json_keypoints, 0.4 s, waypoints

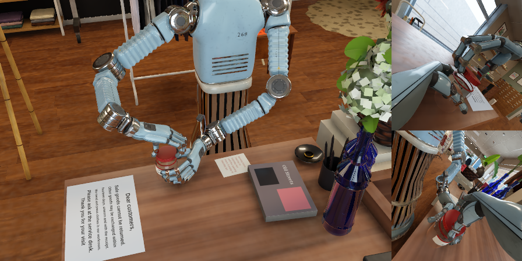R 384 -321 119, 0 -1 -100, 4 100 -1, 68, tips 16 47 128, 25 130 127, 6 131 127, -12 124 122, -27 128 106. L 381 -323 54, -24 -95 -19, -97 24 0, 81, tips 17 -38 128, 25 -135 128, 7 -136 127, -11 -137 122, -28 -134 106. Camera 1380 -443 988, -77 18 -62, 24 97 -2
{"right": {"points": [385.0, -319.7, 239.5, 382.5, -364.2, 119.8, 386.4, -276.8, 119.2], "thumb": [15.7, 46.6, 128.2], "index": [24.9, 129.9, 127.1], "middle": [5.9, 131.3, 127.3], "ring": [-11.5, 124.1, 122.4], "little": [-27.2, 128.1, 105.9]}, "left": {"points": [409.9, -208.9, 77.4, 332.5, -310.9, 54.0, 430.5, -335.3, 54.1], "thumb": [16.7, -38.1, 128.1], "index": [24.6, -134.9, 127.9], "middle": [6.5, -136.2, 127.2], "ring": [-11.4, -136.9, 122.0], "little": [-27.6, -134.2, 106.1]}}

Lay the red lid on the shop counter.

{"right": {"points": [435.5, -281.0, 249.5, 433.5, -317.9, 129.6, 436.7, -245.0, 129.3], "thumb": [16.4, 60.8, 128.7], "index": [24.0, 118.1, 127.9], "middle": [6.1, 123.9, 126.9], "ring": [-11.5, 123.8, 122.3], "little": [-27.1, 128.7, 106.0]}, "left": {"points": [410.3, -208.9, 74.8, 340.3, -312.9, 51.9, 423.3, -333.6, 52.2], "thumb": [16.9, -52.1, 129.2], "index": [23.6, -122.4, 128.8], "middle": [6.3, -128.8, 127.1], "ring": [-11.3, -132.3, 122.4]}}
